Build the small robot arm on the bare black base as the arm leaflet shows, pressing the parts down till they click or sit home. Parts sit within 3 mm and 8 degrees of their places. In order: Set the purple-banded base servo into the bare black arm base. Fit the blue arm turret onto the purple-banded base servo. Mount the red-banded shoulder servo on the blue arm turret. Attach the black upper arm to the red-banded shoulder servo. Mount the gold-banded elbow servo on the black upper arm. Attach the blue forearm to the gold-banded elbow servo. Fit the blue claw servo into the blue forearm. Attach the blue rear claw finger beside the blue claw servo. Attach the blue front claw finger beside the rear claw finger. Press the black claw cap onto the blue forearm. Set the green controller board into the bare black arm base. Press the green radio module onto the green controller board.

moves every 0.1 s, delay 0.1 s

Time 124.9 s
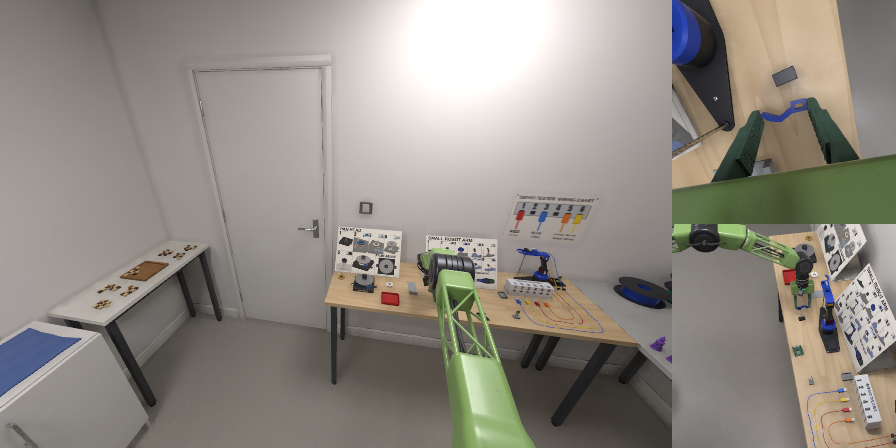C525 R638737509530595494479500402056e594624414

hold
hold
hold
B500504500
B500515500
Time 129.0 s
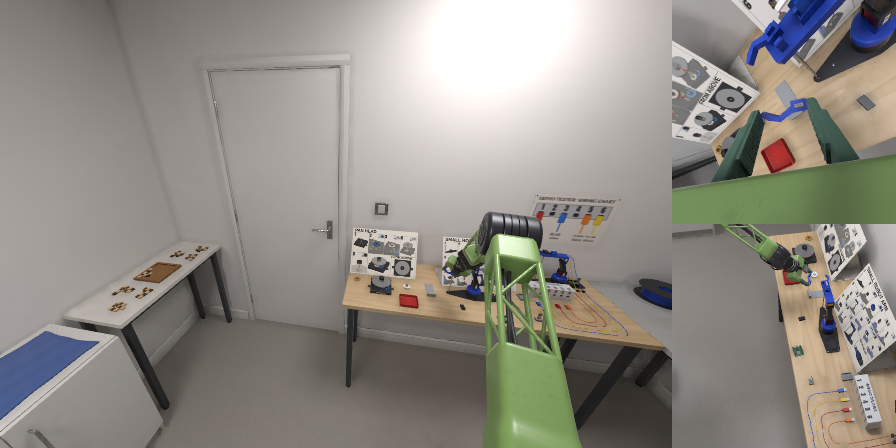C525 R652698518499578562581537454056e616580394

R508485511492484495500
R509487511491486493500
R509486511490487491500
R509488511489489489500
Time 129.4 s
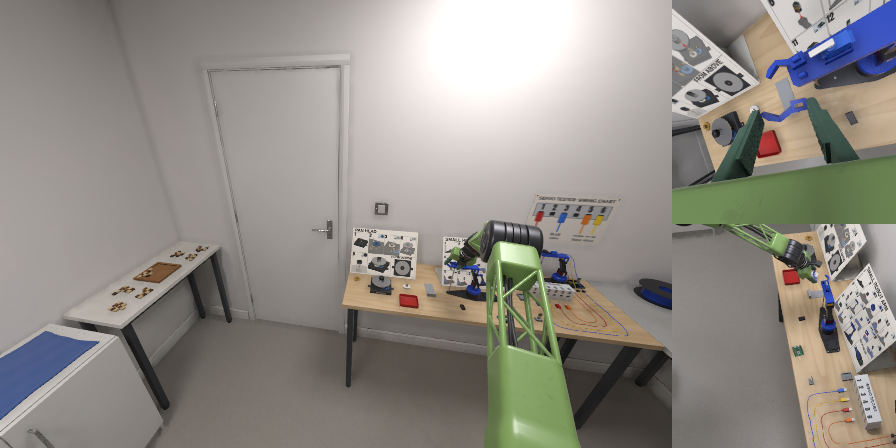C525 R656692523490585551592527472056e620588396

R509491512489492488500
R508497511490495487500
R507504509491497489500
R503507505495499493500
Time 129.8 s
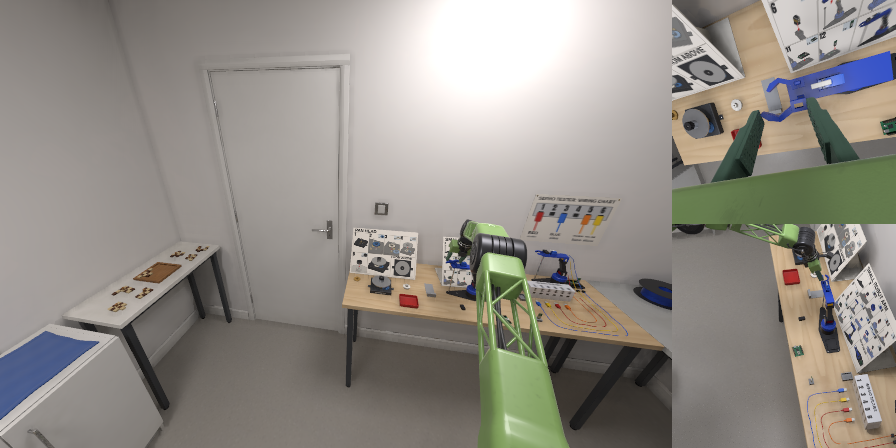C525 R660688527500594535598507482056e617601401

R501508502498500497500
hold
R500502500
hold
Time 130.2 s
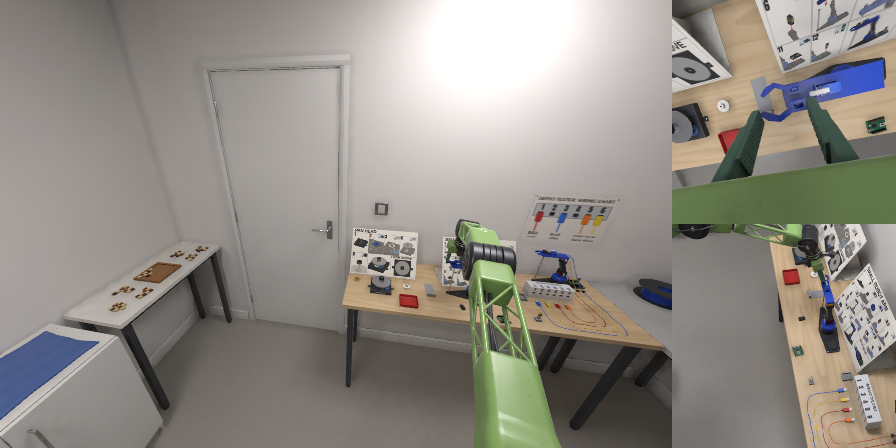C525 R661690529506595530598500483056e615608404

hold
R499501500
R499503500
R499504499500500501500
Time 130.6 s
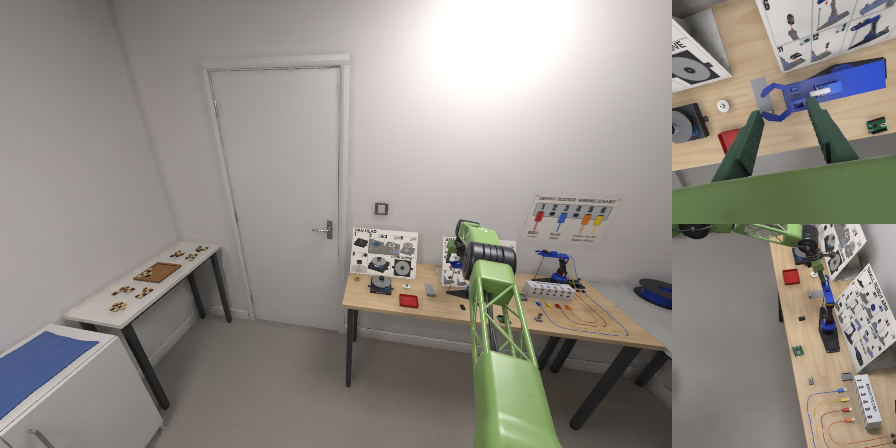C525 R661691528506595530598500483056e615608404

R499505499
R500505500
R500505500
R500506500
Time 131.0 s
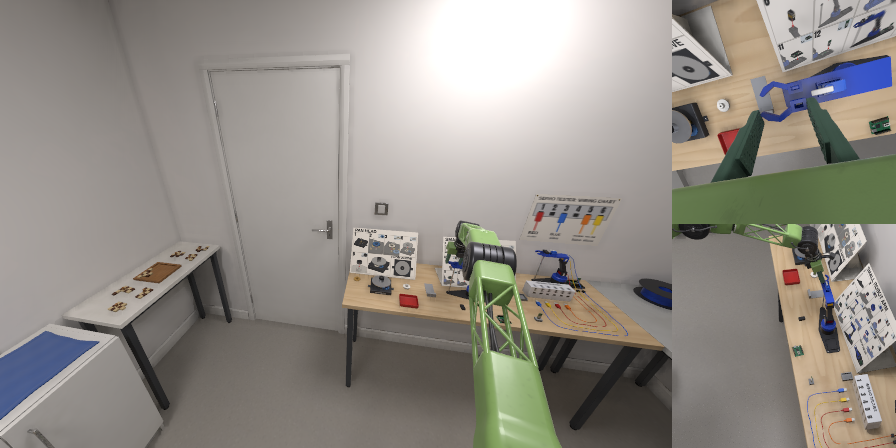C525 R661693528505595530598501483056e616609404

R500505500
R500505500
R500505500
R500504500
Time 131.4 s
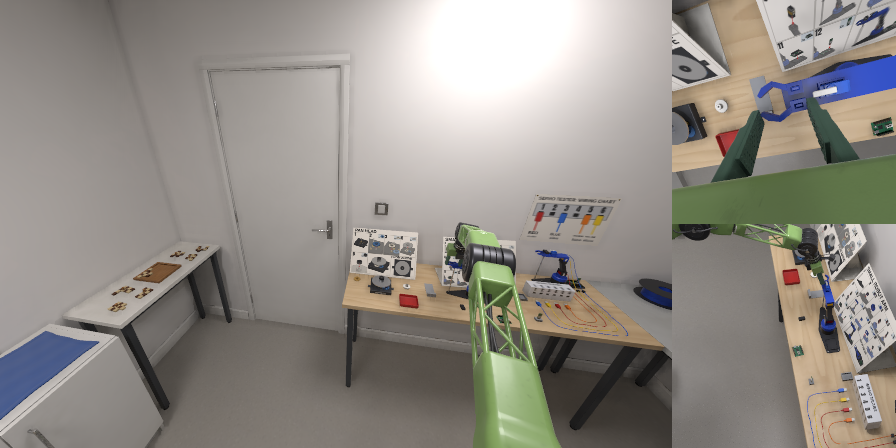C525 R661695528505595530598501483056e616610404

R500505500
R500504500
R500502500
R500502500
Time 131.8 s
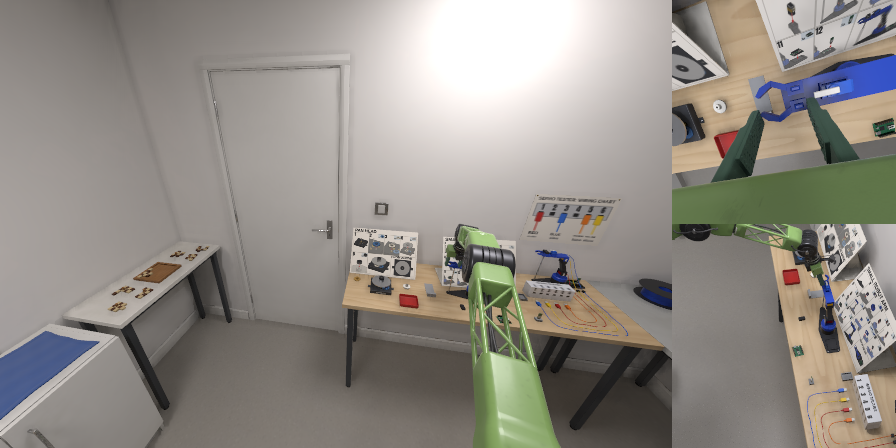C525 R661697528505595531598500483056e616611404

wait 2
R500501500
R500500500499500500515
R500500500499500500507
hold
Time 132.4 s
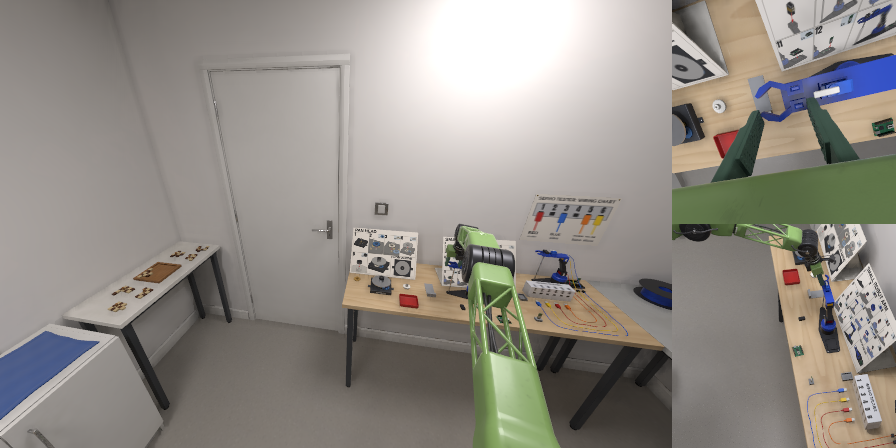C525 R661697528505595530598500483059e616611404

hold
hold
R500499500
hold
hold
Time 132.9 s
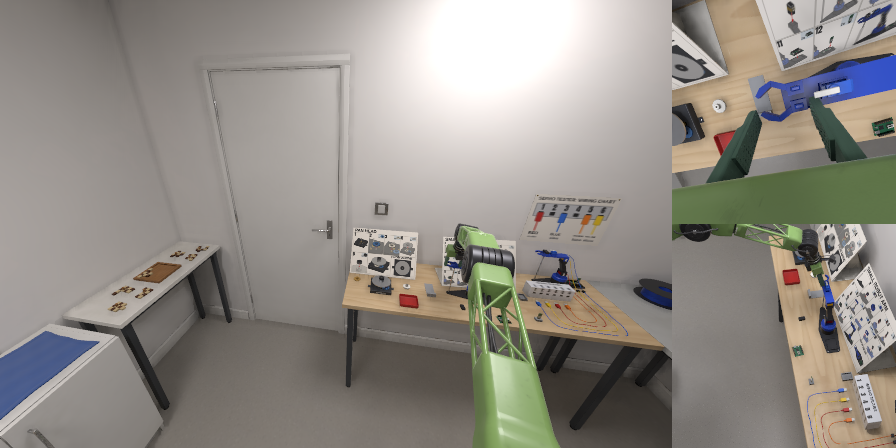C525 R661696528505595530598500483063e616611404

R500500500
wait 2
R500496500501500500500
R500491500
R500485498502500501500
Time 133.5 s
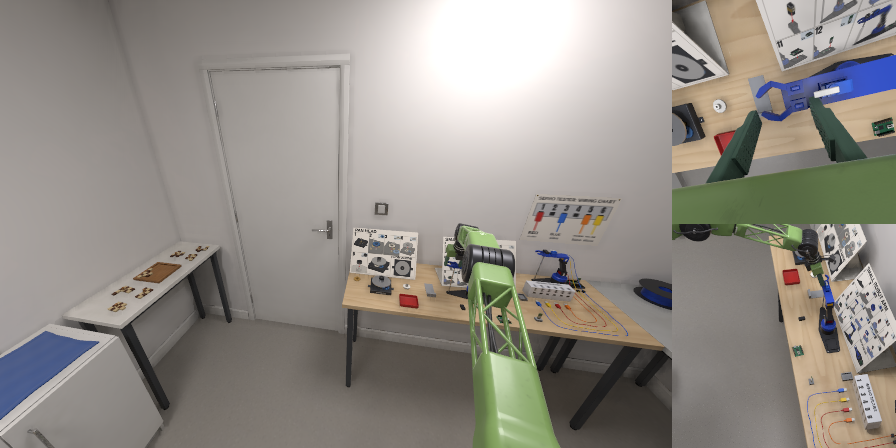C525 R661696528505595530598500483063e616610404

R500485496504500504500
R502490487507502508500
R504499478510504511500
R505506473512507512500
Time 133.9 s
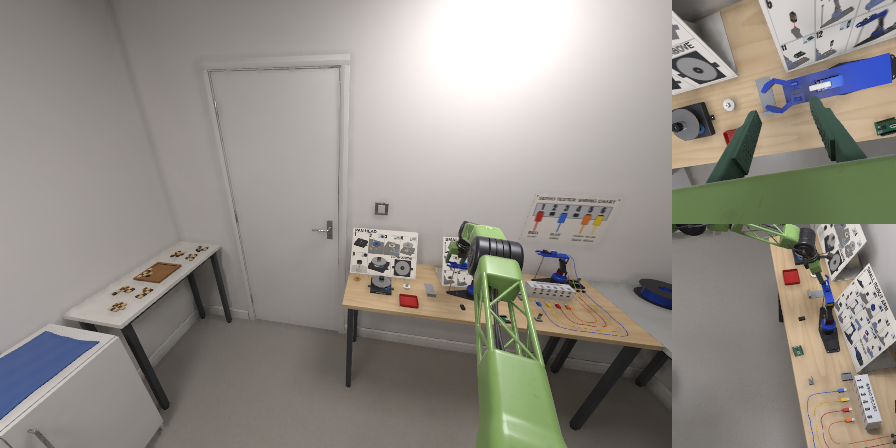C525 R661690526500593536598507482063e618600400

R505510472512509510500
R506515473510512507500
R507518475509515505504
R508521479508516501500
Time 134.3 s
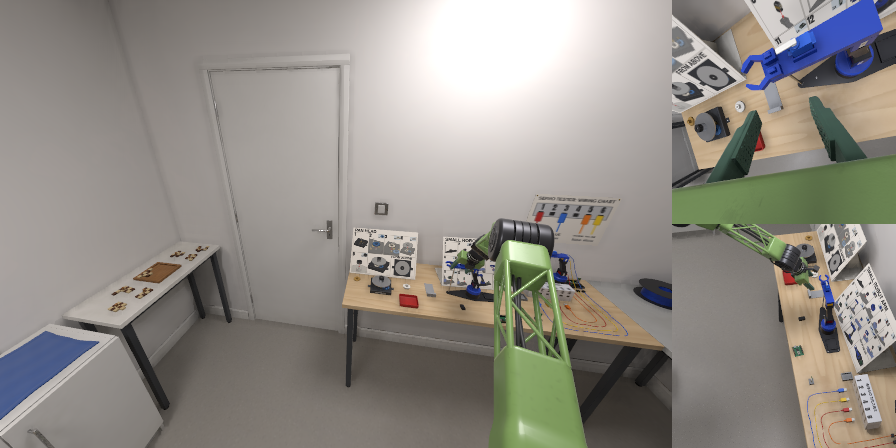C525 R663695514493585552593525471063e624583392

R509524482506516498500
R508525487504516497500
R508525491502515496500
R507524493500514494500
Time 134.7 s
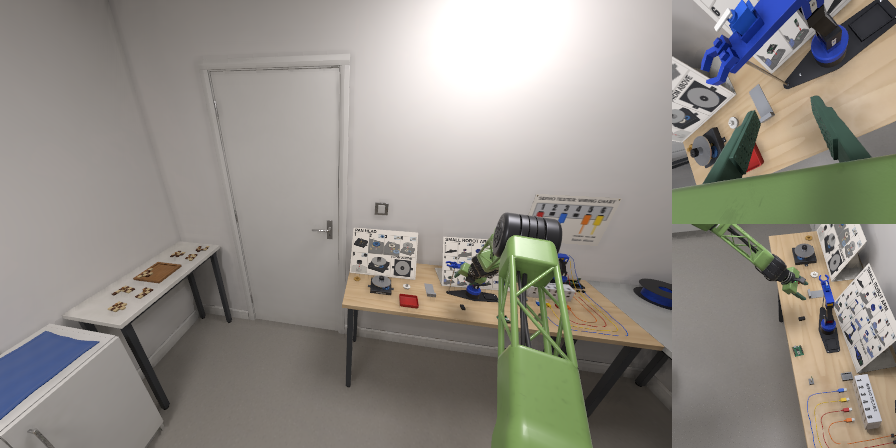C525 R667705506508579561583528453067e624579390

R506523495500514493500
R506523497499514493500
R507525498498514493500
R507525498496515493500
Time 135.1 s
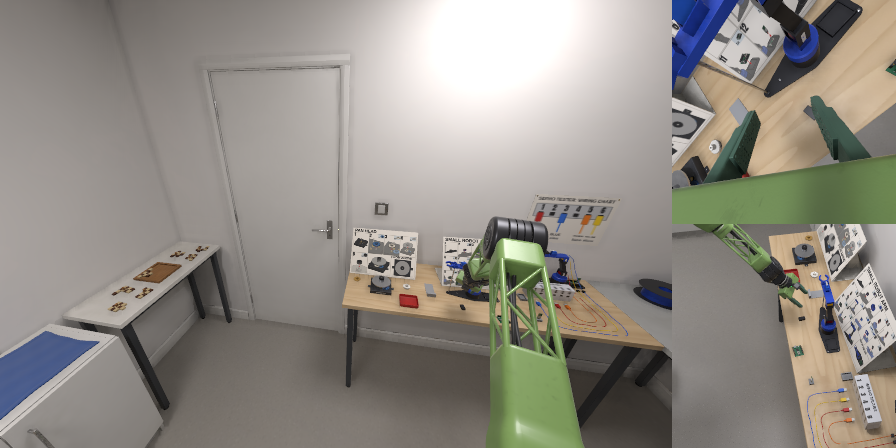C525 R670715504528578557574521436067e619584394

R507526498494516494500
R507528498494516494500
R507527499494516495500
R506524499494515496500
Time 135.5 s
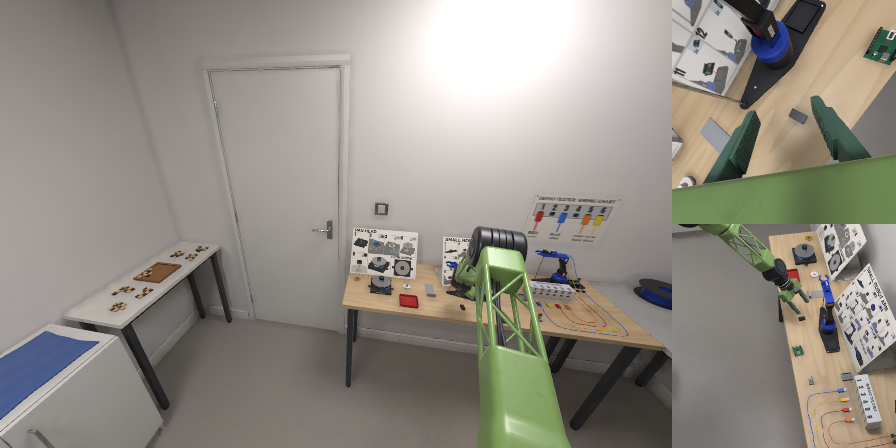C525 R673727502546578542558509419067e614595400

R504520500495511498500
R504514500496508499500
R503507500
hold
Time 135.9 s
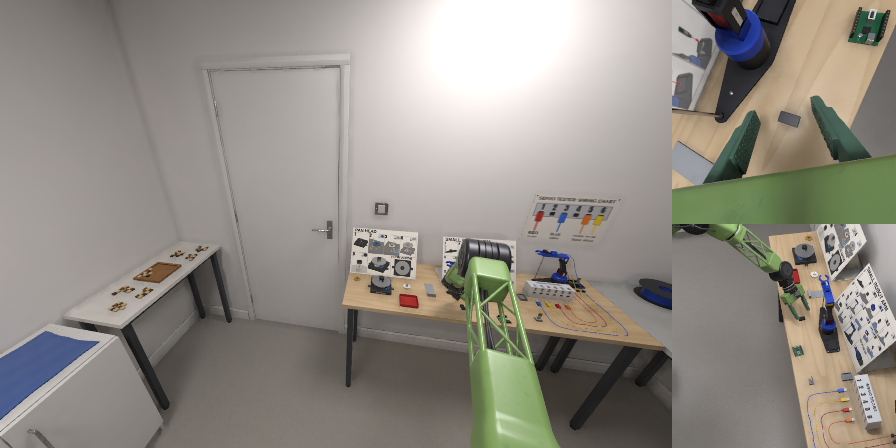C525 R676735501555579527543501410067e612607405

hold
hold
R500503501500500500479
R500506501
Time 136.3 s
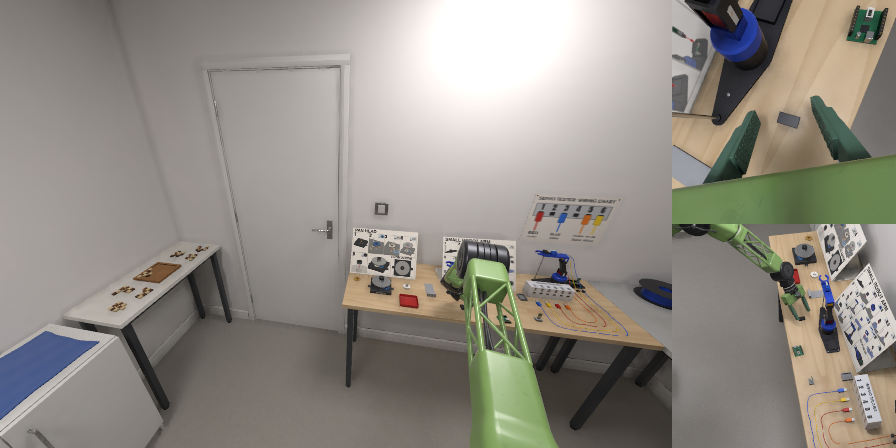C525 R676736502555579526543500409067e612608405

R501510500500501499500
R501513500
R500515501
R500515501
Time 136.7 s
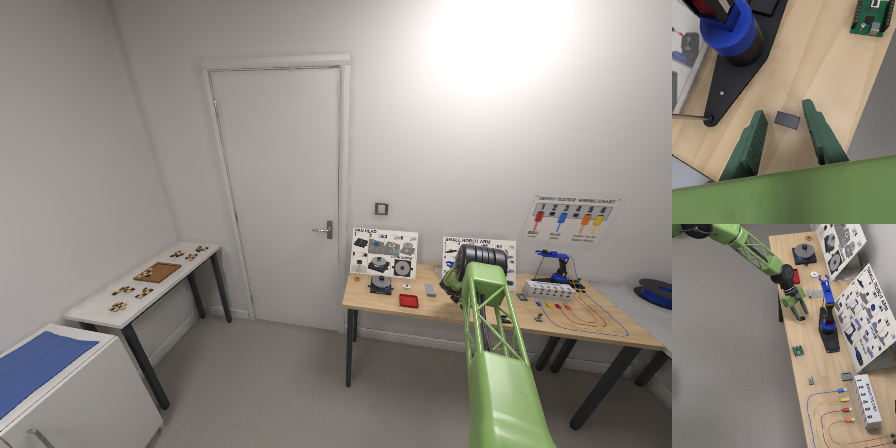C525 R676742502556579526542500409046e612613406

R500512500
R500508500
hold
hold
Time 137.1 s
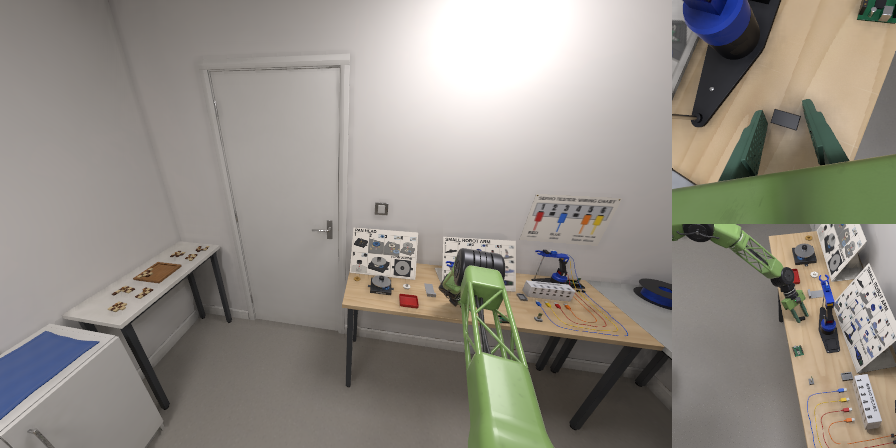C525 R676746502556579526542500409046e612616407

R500500500500500500460
R500500500500500500460
R500500500500500500460
R500500500500500500490
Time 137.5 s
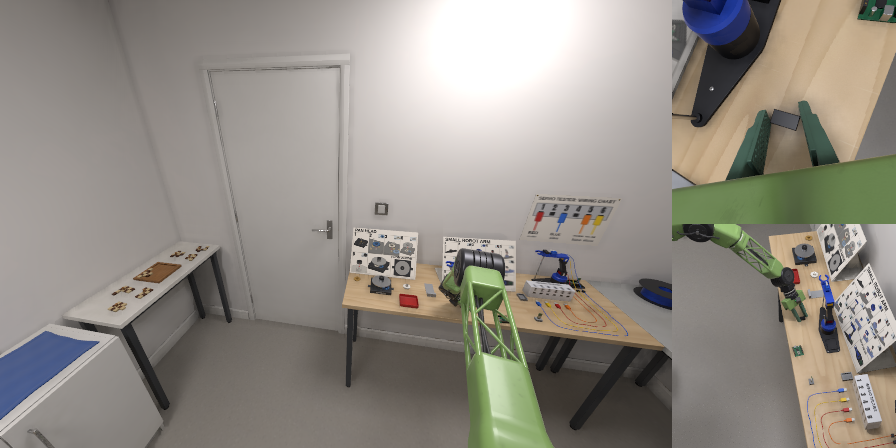C525 R676746502556579526542500409037e612616407

R500500500500500500490
R500500500500500500490
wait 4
R500496500
R500492500
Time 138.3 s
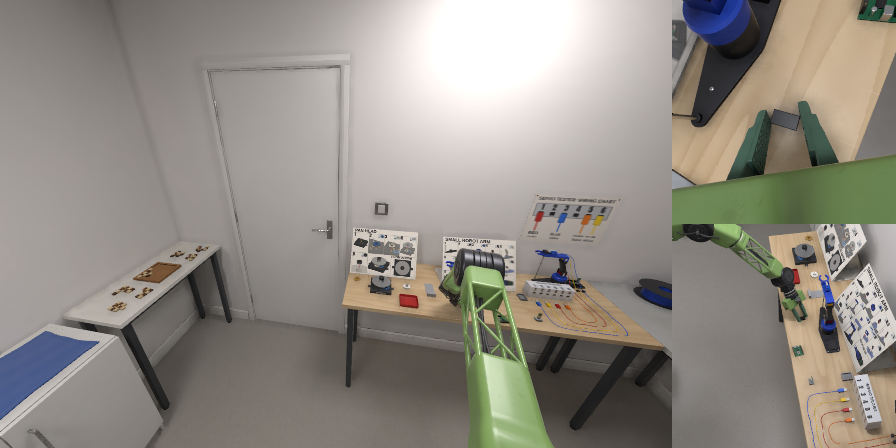C525 R676746502556579526542500409036e612616407

R500485500
R499478500
R497468500500501500500
R495460501500502500500
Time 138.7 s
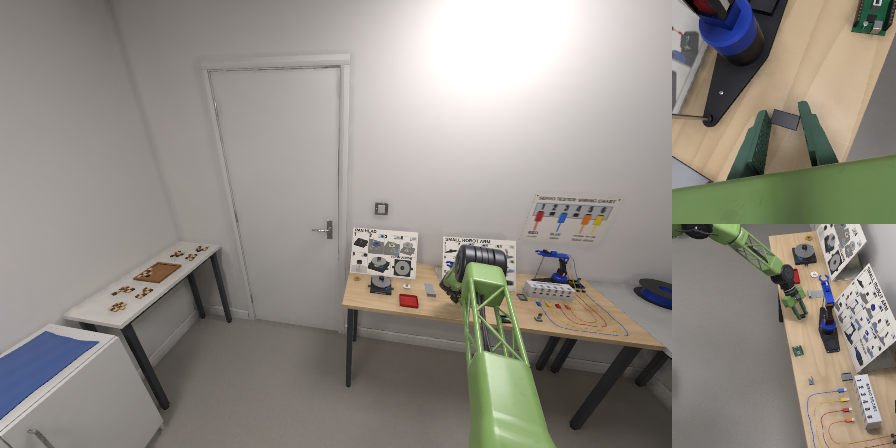C525 R676739502556579526542500409036e611611406

R494452502499503500500
R493449502499503500500
R492448503500502500500
R493449507500502500500
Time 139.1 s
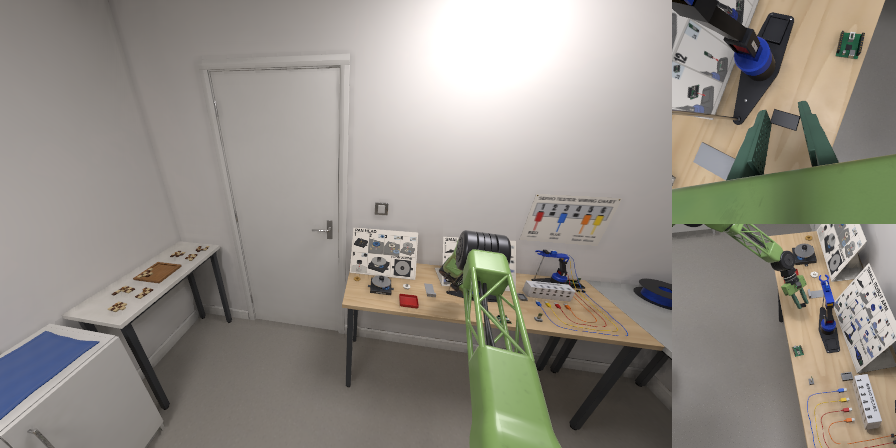C525 R673719502557579524538500408036e608596403

R494451515500503500500
R495455524500503500500
R496462533500502500500
R498469539500502500500
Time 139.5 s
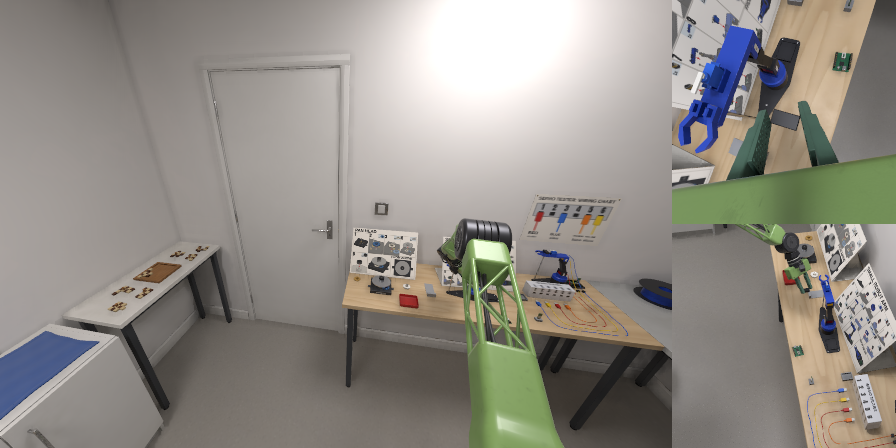C525 R671698509558579522535500406036e604587402

R499479540500502499500
R500485537500502499500
R500493530
R501503522501501499500
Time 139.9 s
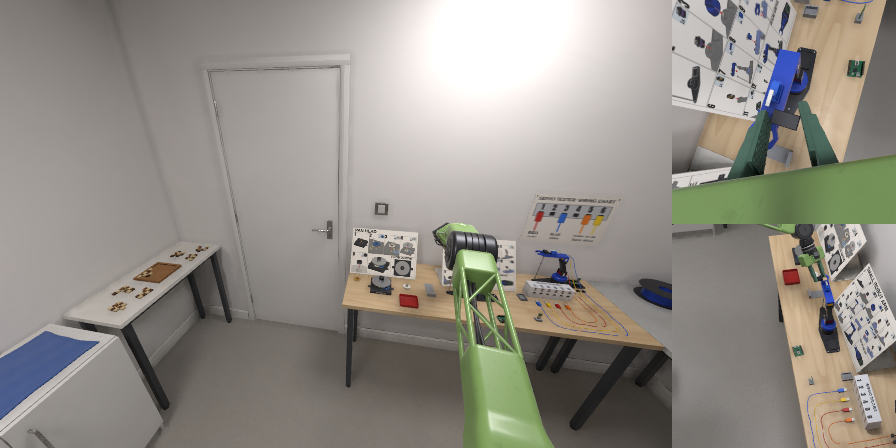C525 R670686527558579519532499405036e601608409

R501509514
R501511507
R500507502
hold
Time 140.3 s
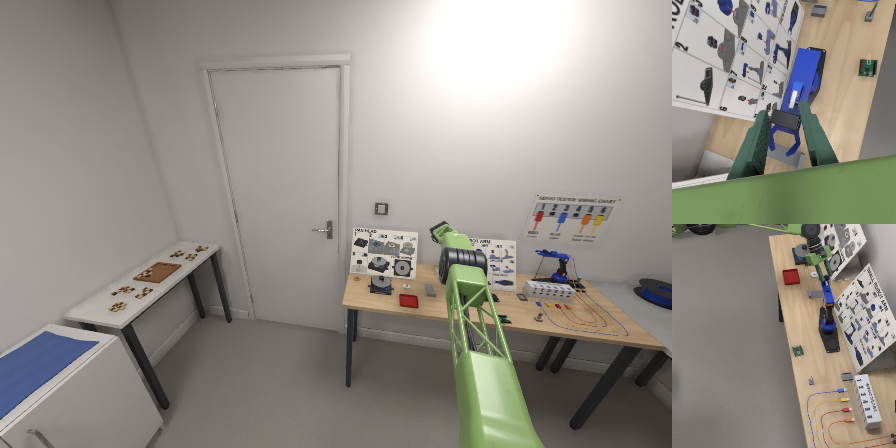C525 R670689532559579519531500405036e601617411

R500502500
hold
hold
R500501499
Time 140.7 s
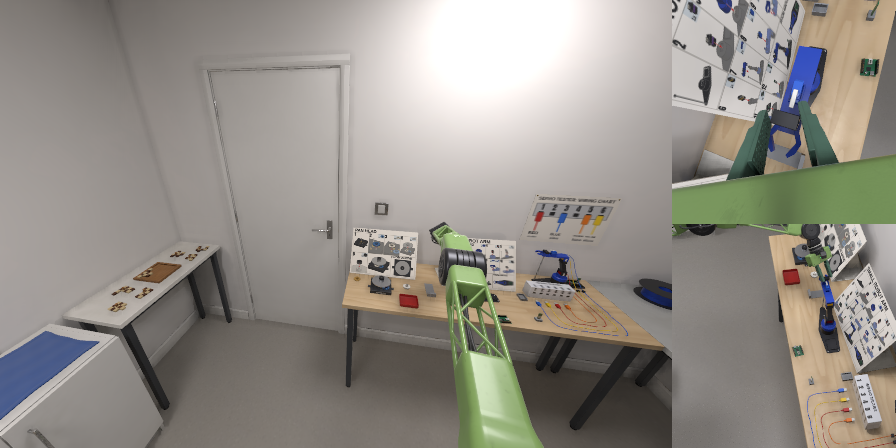C525 R670690532559578519531500405036e601618411

R500503498500499501500
R500505498
R500505499
R500505501
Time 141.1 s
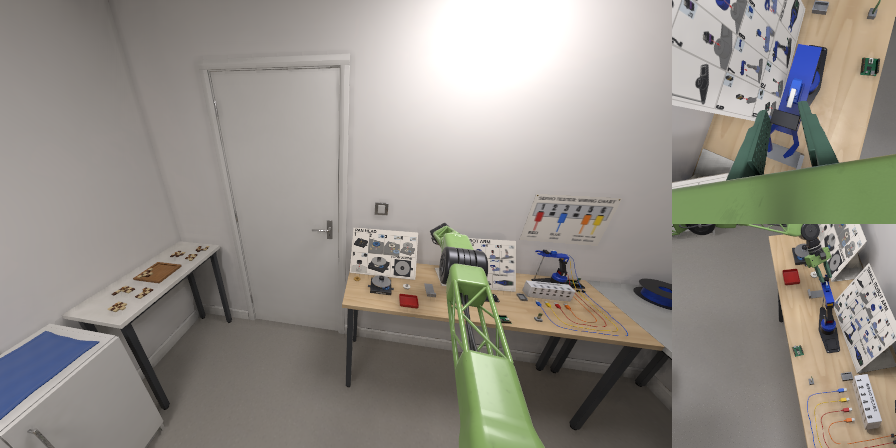C525 R670692531558579520532500405036e601617411

R500505500
R500505500
R500505500
R500506500
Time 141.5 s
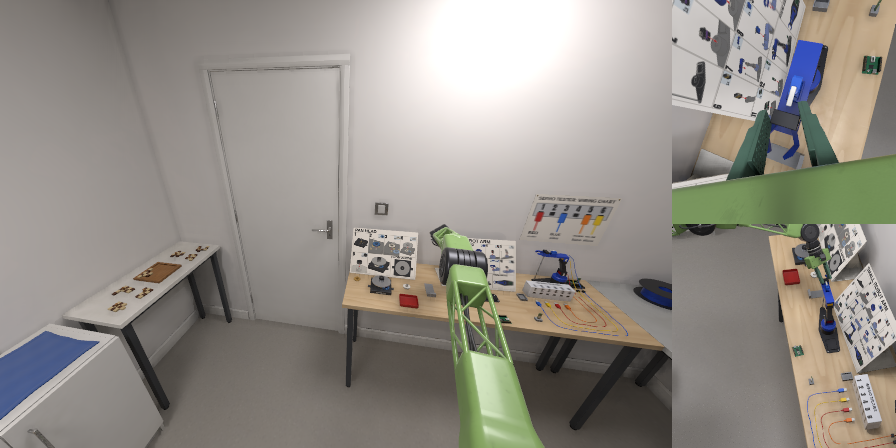C525 R670693531558579520532500405036e601618411

R500507500
R500508500
hold
hold
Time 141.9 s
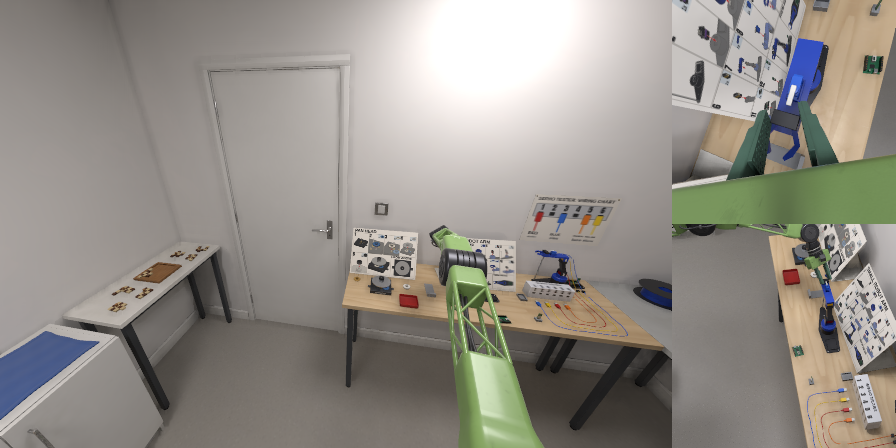C525 R670694532559578520532500405036e601618411

R500504500
R501501500
R501500501
R501500502
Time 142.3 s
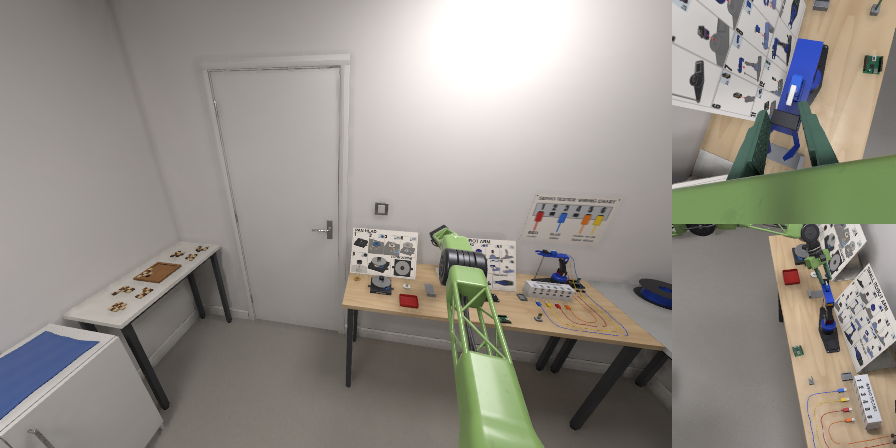C525 R670694531558579520532500405036e601618411

hold
R500500501500500500514
R500500500500500500508
hold
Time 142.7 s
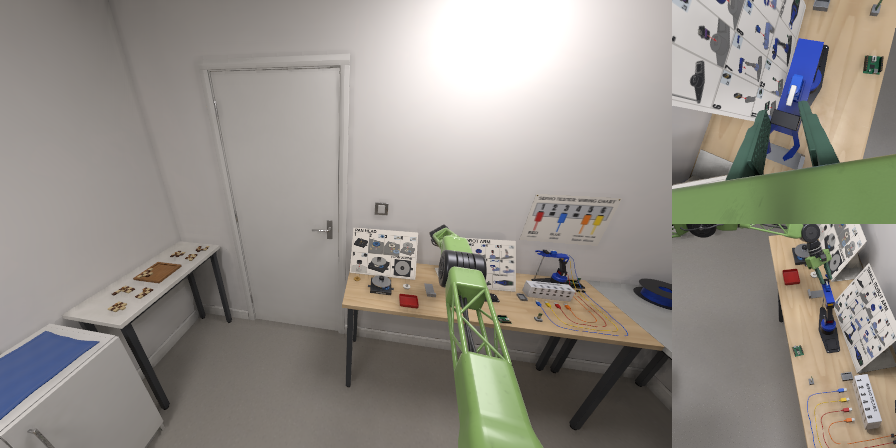C525 R670694532558579519532500405044e601620411

R500500500
hold
R499500500
R499498500
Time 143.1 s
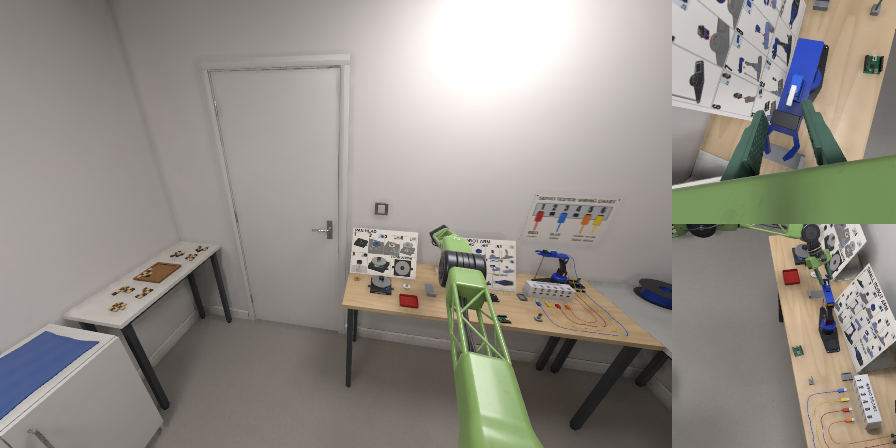C525 R670694532558579519532500405044e601620411

hold
hold
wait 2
R500496500
R500492500
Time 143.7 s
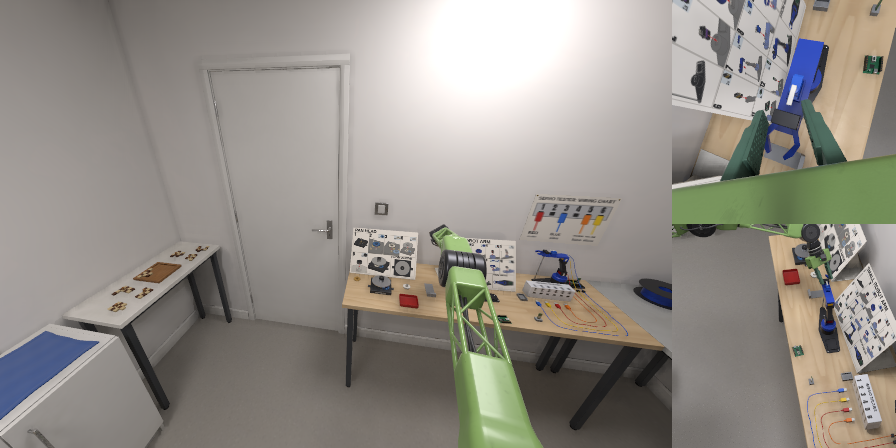C525 R670694532558579520532500405044e601619411

R496486498
R490482497500499500537
R477481492497497501500
R465485488495495501500
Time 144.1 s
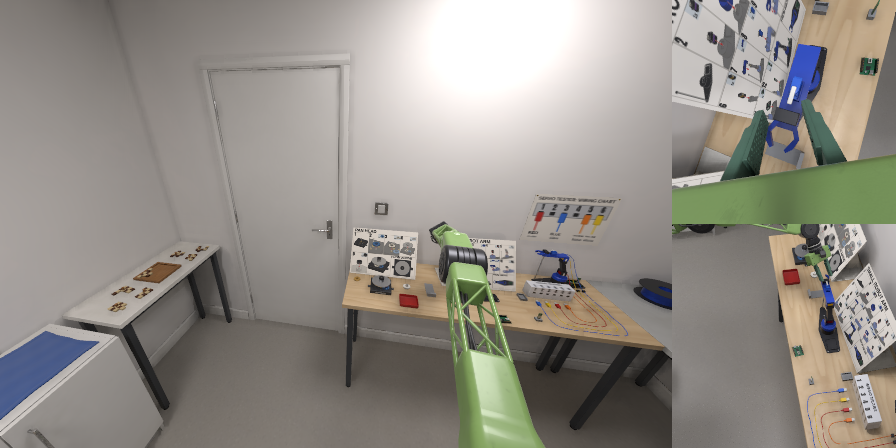C525 R668688531558579520533500405046e600613410

R462492487494490501500
R466499486494485500500
R473508484495483500500
R477515484495482501500
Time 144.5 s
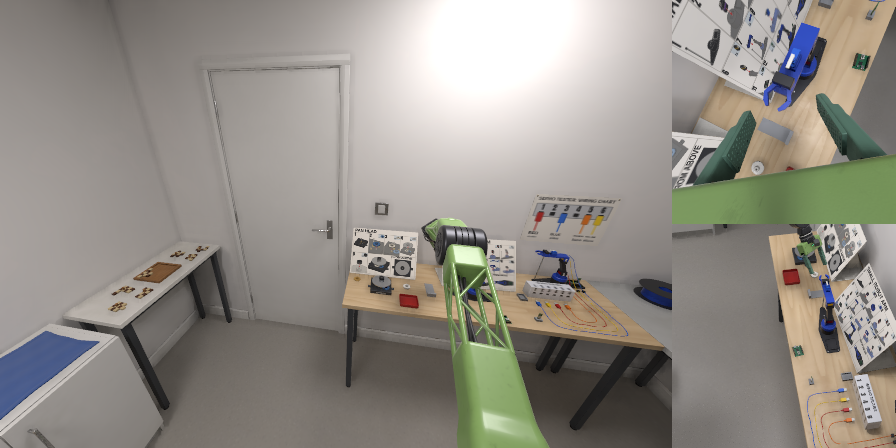C525 R651685525554581523549492413081e591589406

R482522483496482501500
R486527483497482501500
R490529483498481502500
R493531483499481502500
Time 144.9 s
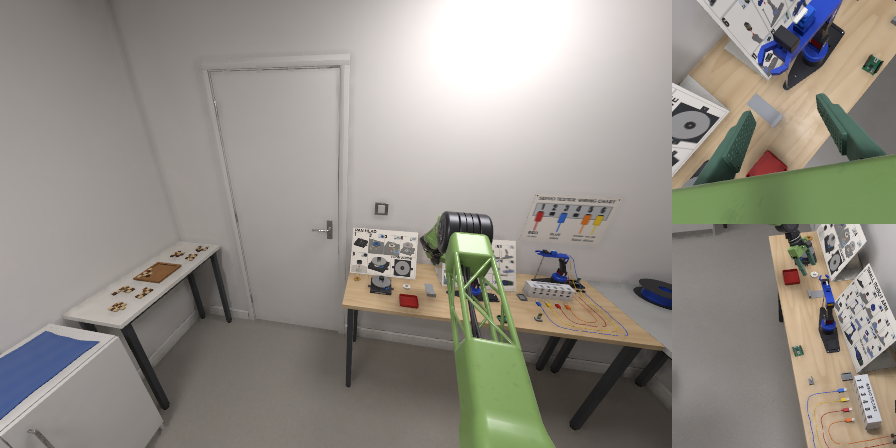C525 R644693518547582532569488428081e591581403

R494533482500482502500
R493534483500482503500
R493534483501482503500
R494534482502482503500
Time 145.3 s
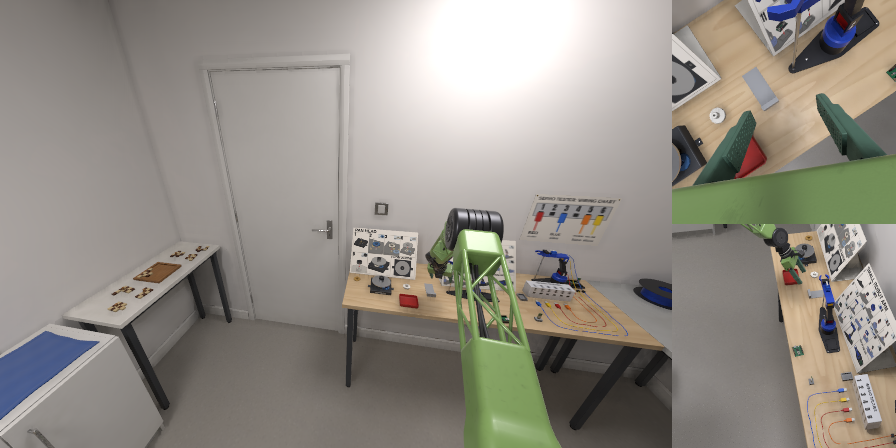C525 R641708511534584543586490451081e596579400

R493535481503481503500
R493536481504482504500
R493535481504483504500
R493533482505485503500
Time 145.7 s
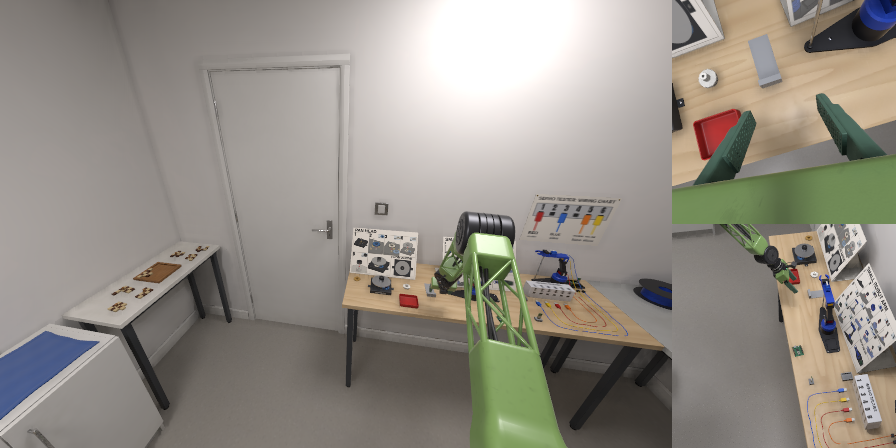C525 R638723503518583553597495476081e604582399

R495526485504489503500
R497518490502493502500
R498510495501496501500
hold
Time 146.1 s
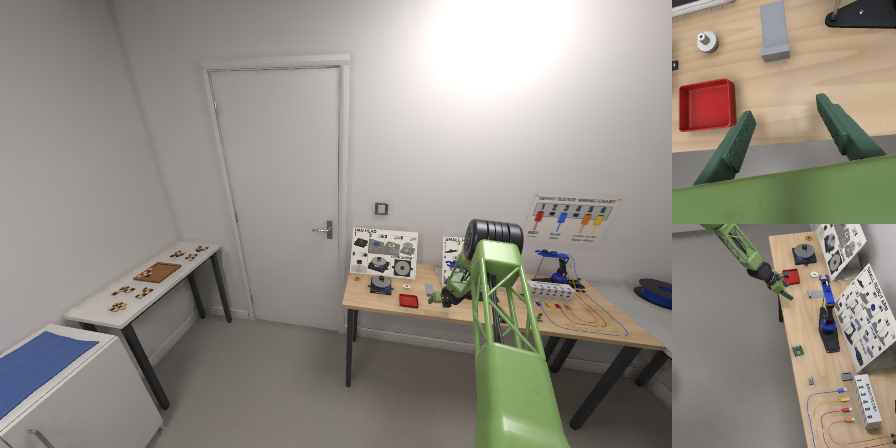C525 R636734497505580560600499493081e610587399

hold
hold
B500497500
R500500500 B500490500
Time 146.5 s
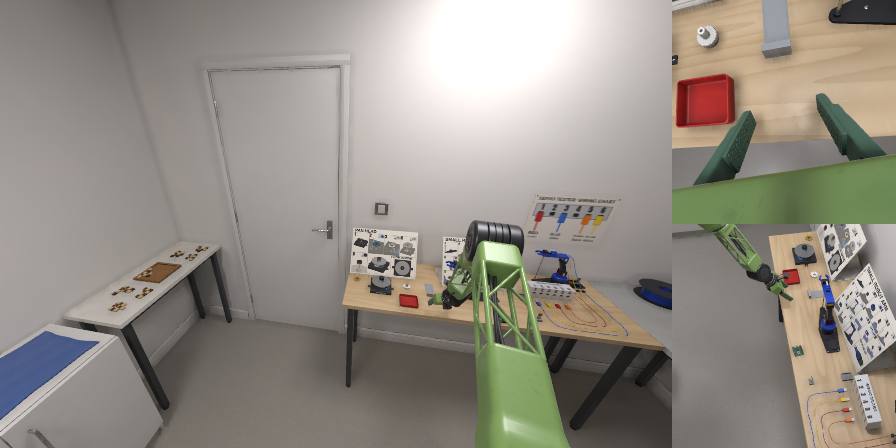C525 R636735497504580560600500494081e611588399

B500480500
B500470500
B500461500
B500453501
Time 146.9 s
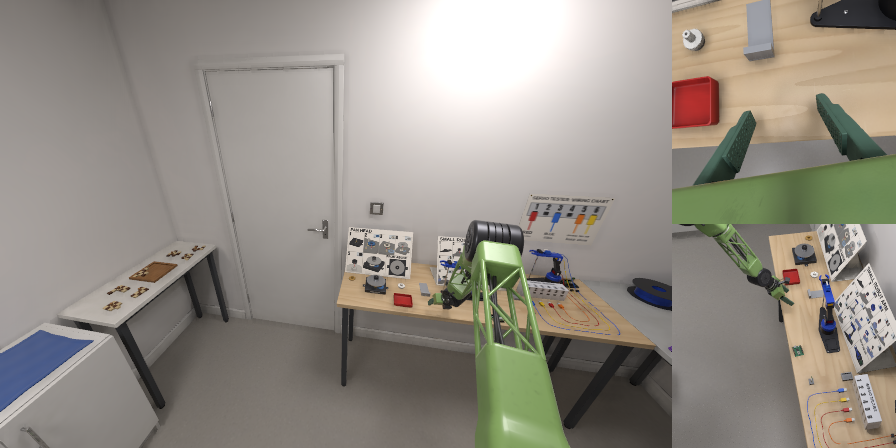C525 R636735497504580560600500494081e609588400

B500446501
B500441500
B500439500
B500438501
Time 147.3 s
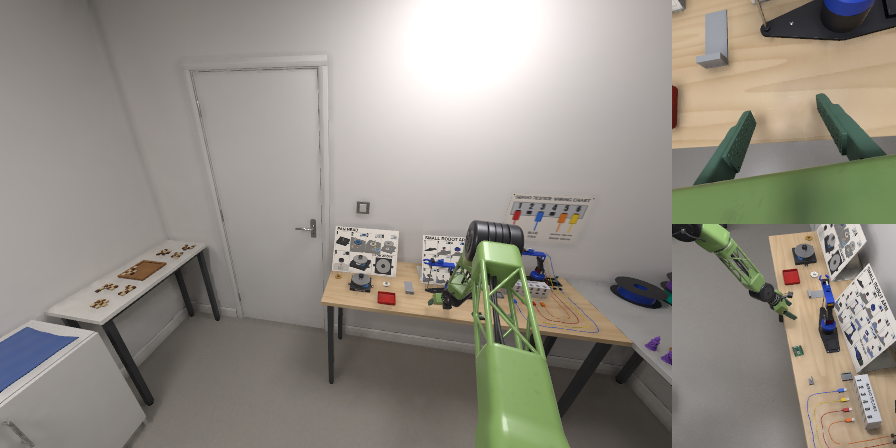C525 R636735497504580560600500494081e607588400

B499438501
B499440500
B500445500
B500451500
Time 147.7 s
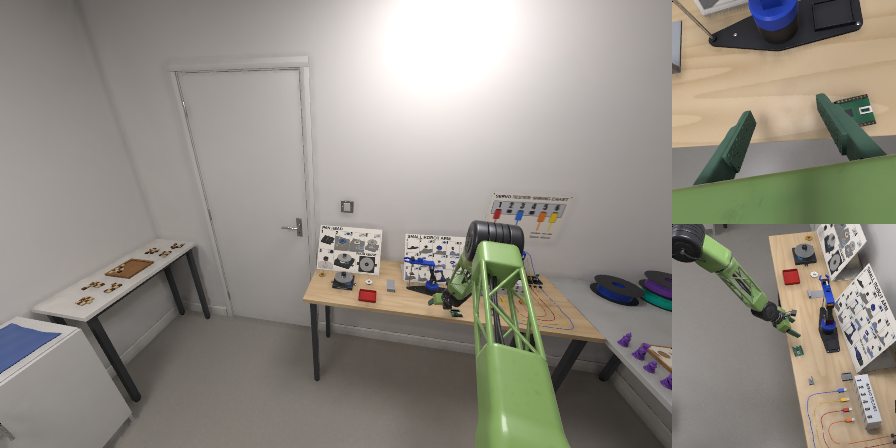C525 R636735497504580560600500494081e608588400

B500458501
B500466500
B500475500
B500485500
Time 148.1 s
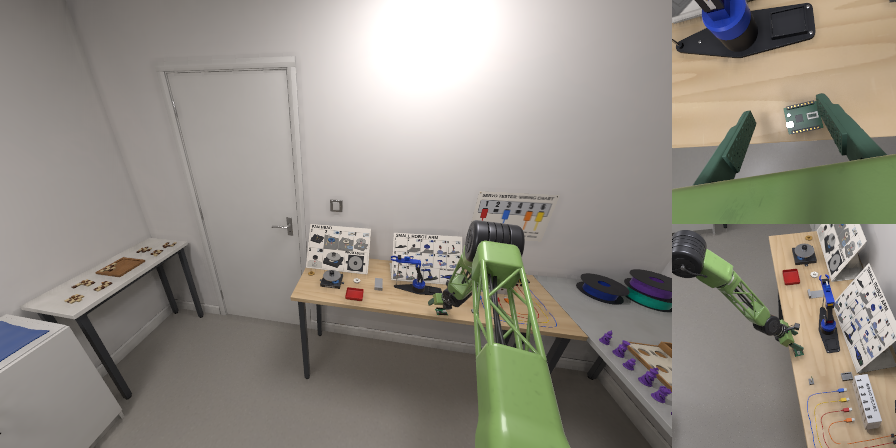C525 R636735497504580560600500494081e609588399

hold
hold
R500502500500500500479 B500500500
R502506500
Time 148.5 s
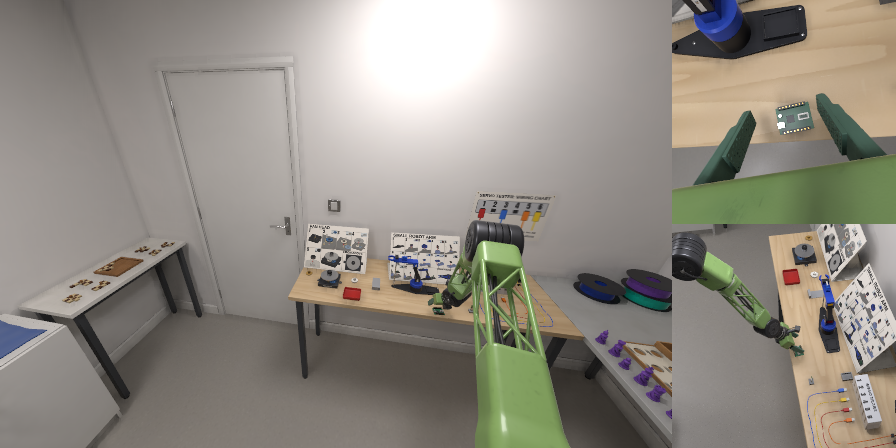C525 R636735497504580560600500494080e611588399

R503511499
R501514500
R501515500
R501515500
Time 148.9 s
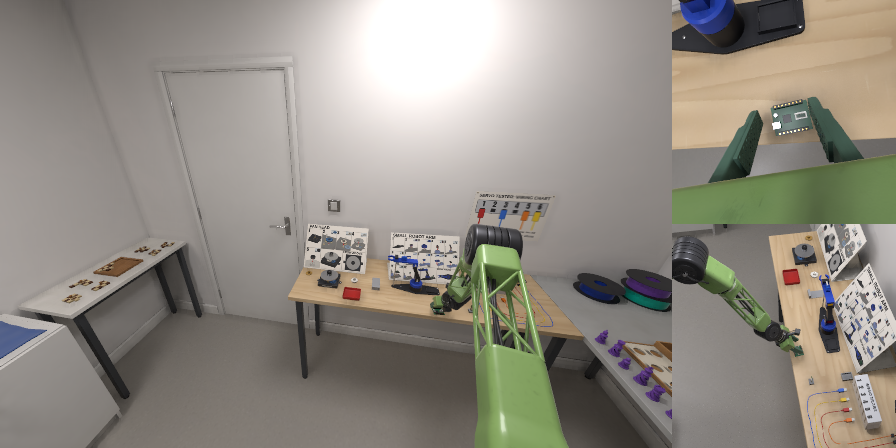C525 R636740497503580560600500494060e612591400

R501511500
R500507500
hold
hold
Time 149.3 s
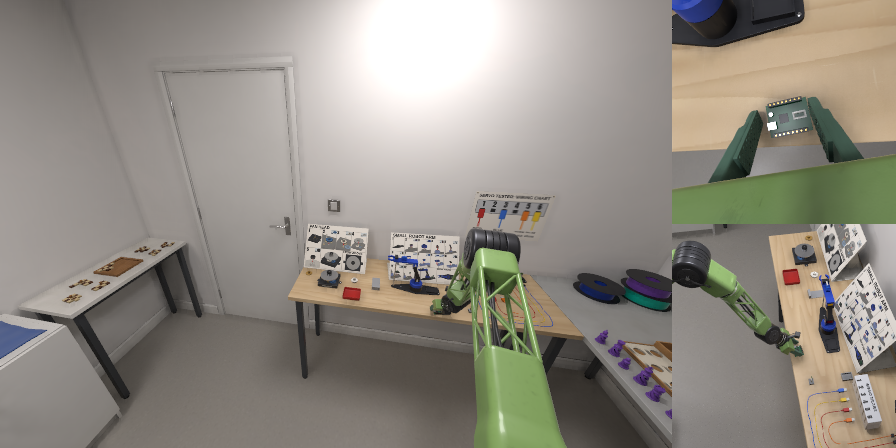C525 R637744497503580560600500494060e612596401

hold
R500500500500500500460
R500500500500500500460
R500500500500500500460
R500500500500500500460
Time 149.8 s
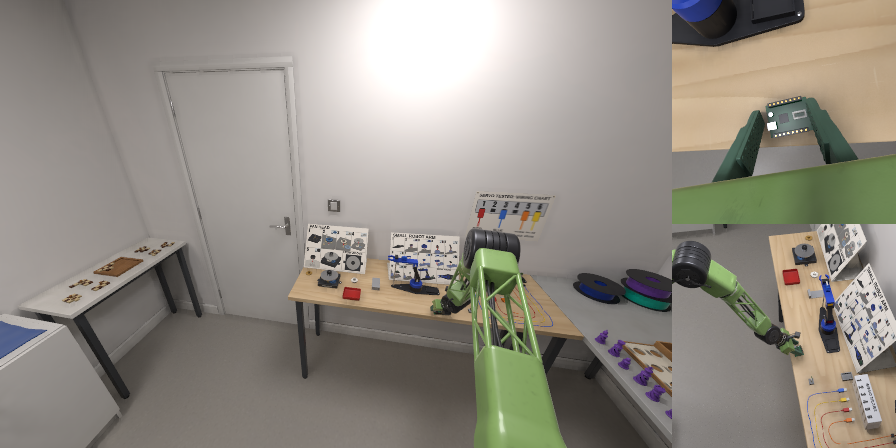C525 R637744497503580560600500494051e612596401

R500500500500500500490
R500500500500500500490
R500500500500500500490
hold
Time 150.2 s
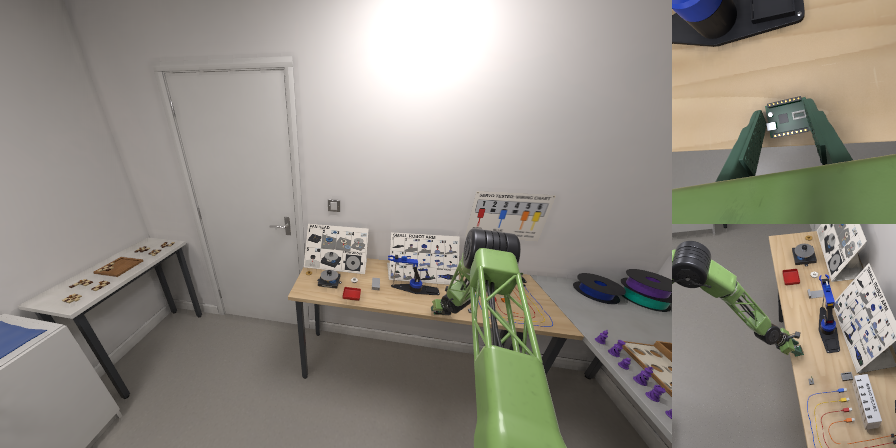C525 R637744497503580560600500494050e612596401

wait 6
R499500500
hold
hold
hold
R500497500
R500493500
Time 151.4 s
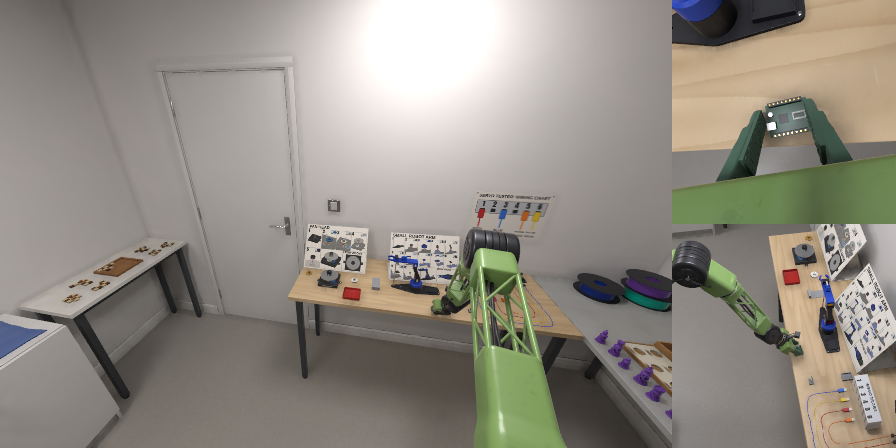C525 R636744497503580560600500494050e612595401

R501487502500501500500
R501484506
R502484517500502500500
R504487527500503500500
